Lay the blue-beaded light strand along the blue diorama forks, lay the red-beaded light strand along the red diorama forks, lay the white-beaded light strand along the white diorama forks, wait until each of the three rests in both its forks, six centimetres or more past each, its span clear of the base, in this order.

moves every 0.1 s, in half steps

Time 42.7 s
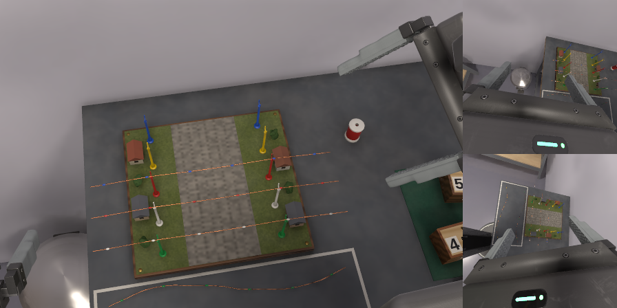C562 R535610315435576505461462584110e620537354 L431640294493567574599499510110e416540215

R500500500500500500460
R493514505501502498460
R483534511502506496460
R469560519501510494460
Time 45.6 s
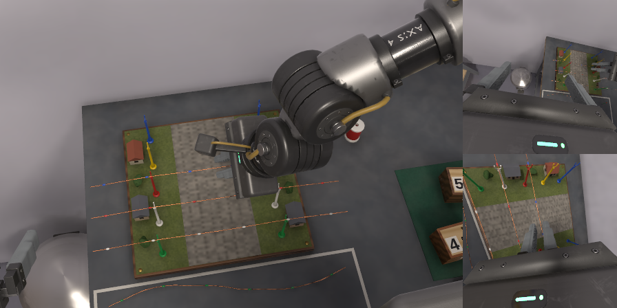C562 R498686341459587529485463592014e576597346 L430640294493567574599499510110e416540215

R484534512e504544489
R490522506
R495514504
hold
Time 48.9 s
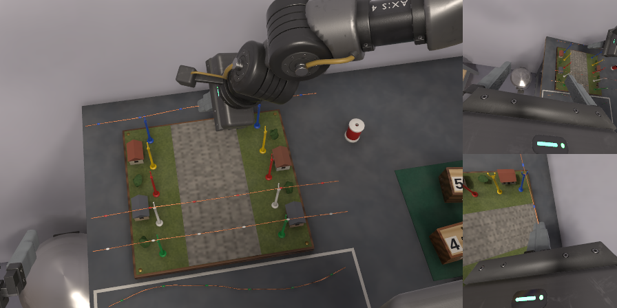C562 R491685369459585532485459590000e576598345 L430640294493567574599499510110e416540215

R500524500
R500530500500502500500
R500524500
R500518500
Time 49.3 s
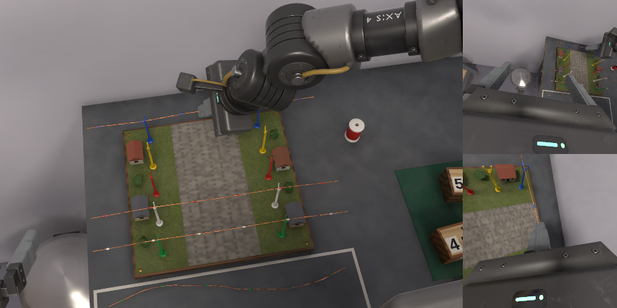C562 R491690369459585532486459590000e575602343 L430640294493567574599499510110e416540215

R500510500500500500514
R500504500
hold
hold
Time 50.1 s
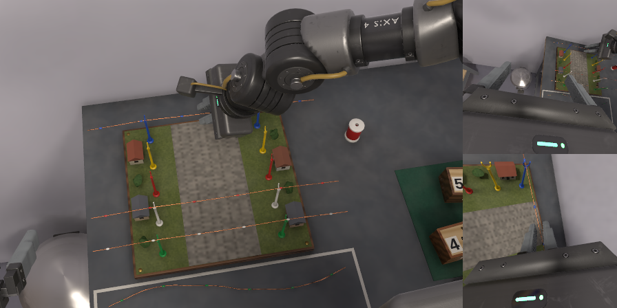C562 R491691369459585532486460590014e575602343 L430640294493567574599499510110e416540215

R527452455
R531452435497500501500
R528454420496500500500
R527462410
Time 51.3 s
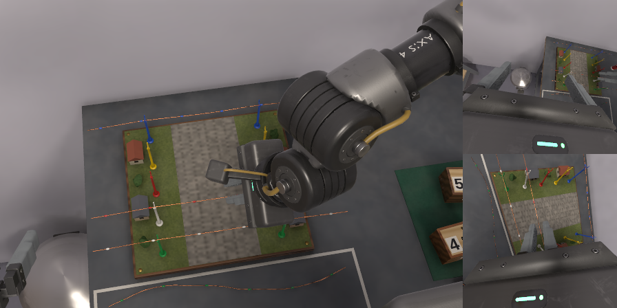C562 R502678326459587528486464592014e575598345 L430640294493567574599499510110e416540215

R502508496
R501504498
hold
hold
hold
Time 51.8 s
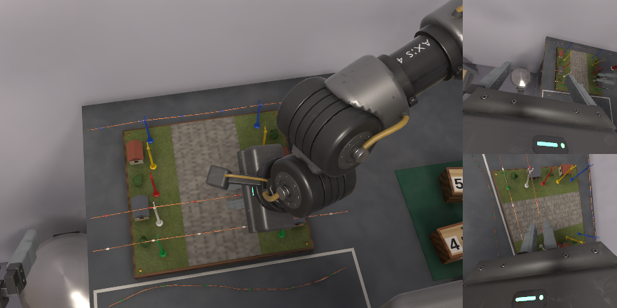C562 R502679325459587527486464592014e575598344 L430640294493567574599499510110e416540215

R491524509
R480550516
R476558519
R478546515
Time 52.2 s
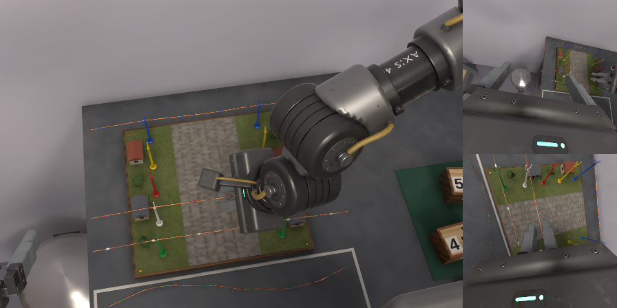C562 R499687328459587527486464592014e575603343 L430640294493567574599499510110e416540215

R485532510
R493520505e503522495
Re507516499
hold
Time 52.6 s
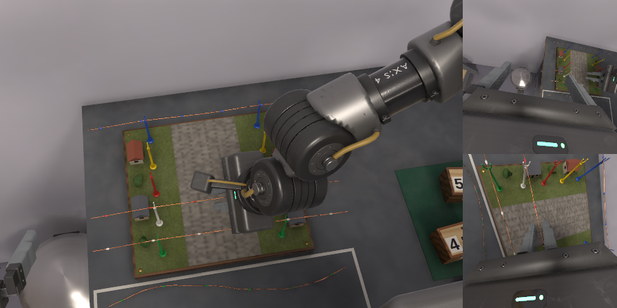C562 R497691329459587527486464592014e575607341 L430640294493567574599499510110e416540215

hold
R500502500500500500497
R500500500500500500496
hold
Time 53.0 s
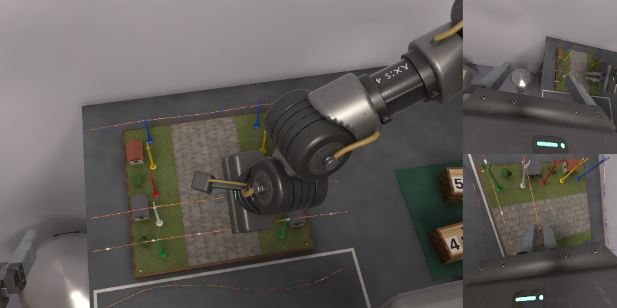C562 R497692329459587527486464592010e575607341 L430640294493567574599499510110e416540215

R500498500500500500497
hold
R500500500500500500497
hold
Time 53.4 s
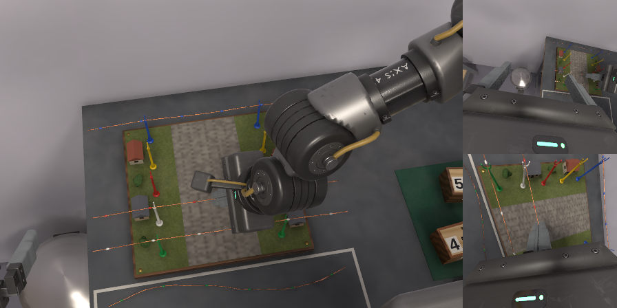C562 R497691329459587527486464592000e575607341 L430640294493567574599499510110e416540215

hold
hold
hold
R502484501
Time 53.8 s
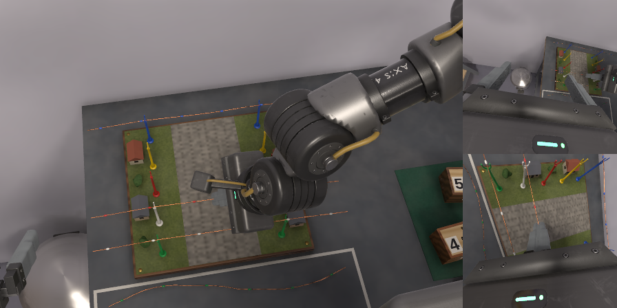C562 R497691329459587527486464592000e575607341 L430640294493567574599499510110e416540215

R501466503
R500450513502500501500
R496448528
R492466548503500499500
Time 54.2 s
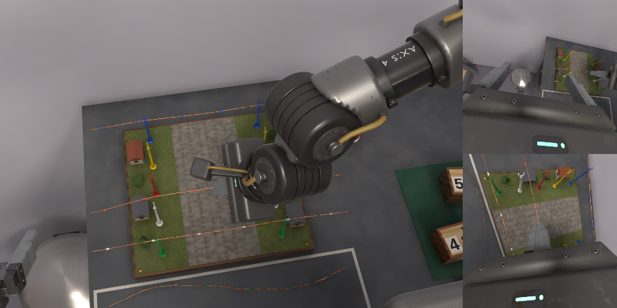C562 R497683331459587528486464592000e575602344 L430640294493567574599499510110e416540215

R491492561
R493514555
R495522538
R498518517
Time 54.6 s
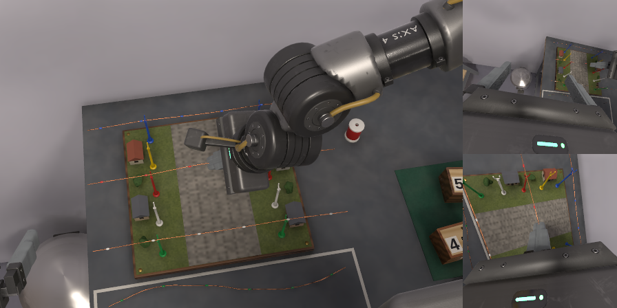C562 R495684342460587528486463592000e577600345 L430640294493567574599499510110e416540215

R499508506502500501500
hold
hold
hold
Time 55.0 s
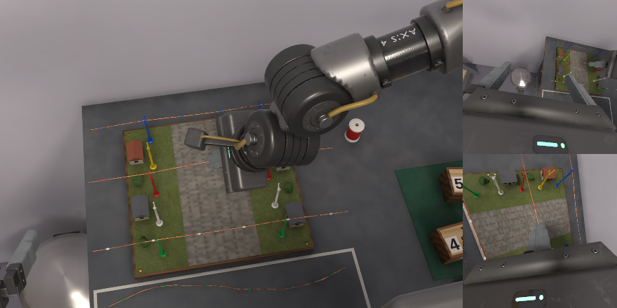C562 R495685342459587529486463592000e577601345 L430640294493567574599499510110e416540215

hold
R500512500
R500524500
R501530498
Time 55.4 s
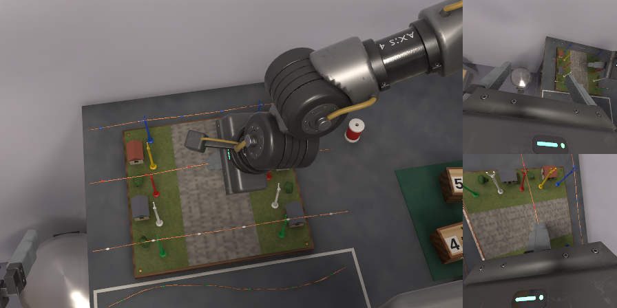C562 R495687342459587529486463592000e577602344 L430640294493567574599499510110e416540215

R502524501
R502518501
R500510500500500500514
R500506500
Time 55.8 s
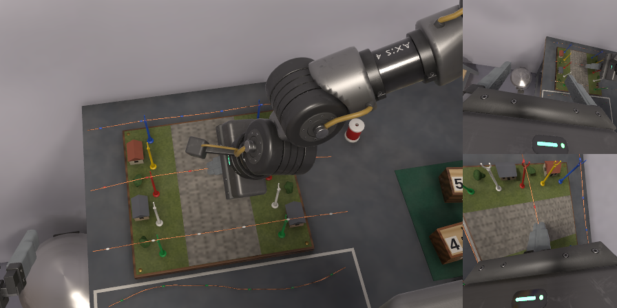C562 R495691343459587529486463592000e577605343 L430640294493567574599499510110e416540215

hold
hold
hold
hold
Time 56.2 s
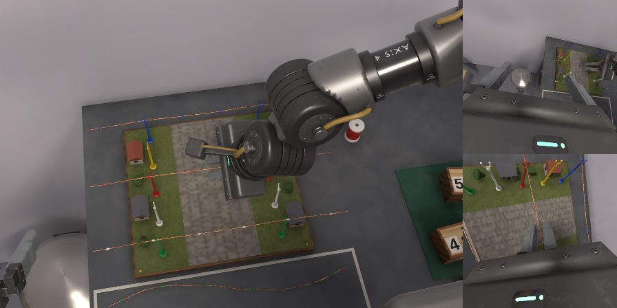C562 R495692342459587529486463592014e577605343 L430640294493567574599499510110e416540215

hold
R509482491
R518464480
R525448463497500501500
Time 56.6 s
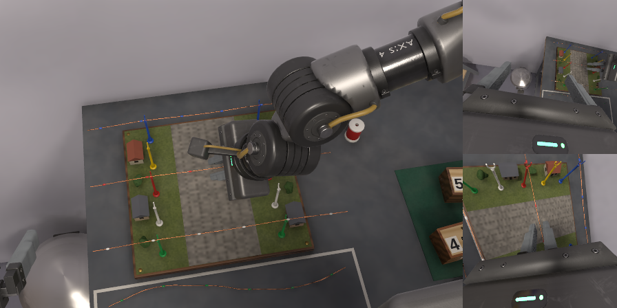C562 R496688341459587529486462592014e578603345 L430640294493567574599499510110e416540215

R530446446
R528450431
R525458420498500499500
R518472412496500498500
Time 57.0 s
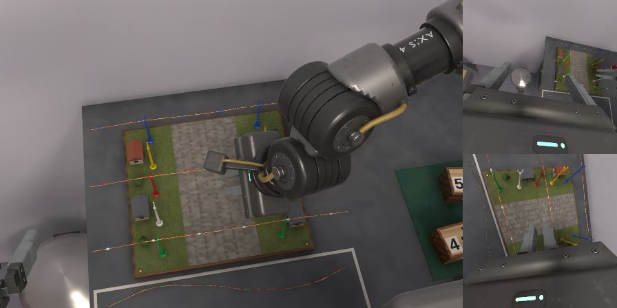C562 R501679330459587528486464592014e577599346 L431640294493567574599499510110e416540215

R516486413
R511502426
R507512445
R506516469
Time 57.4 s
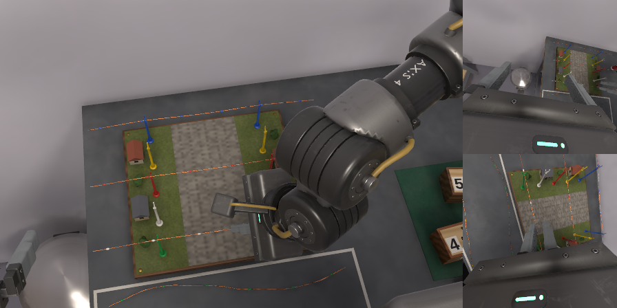C562 R504678314459587527486465593014e571601341 L430640294493567574599499510110e416540215

R503512486498500499500
hold
R500502500
hold
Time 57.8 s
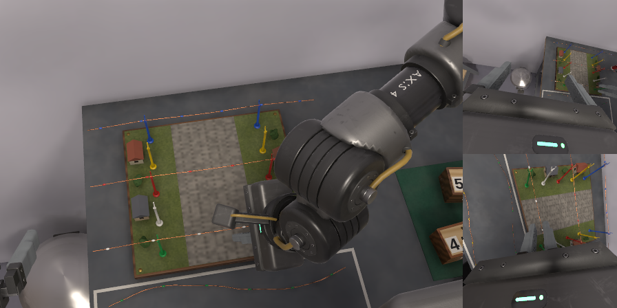C562 R504679312460588526485466593014e570602340 L430640294493567574599499510110e416540215

hold
hold
R491526509
R480548516
R476556519e514548492
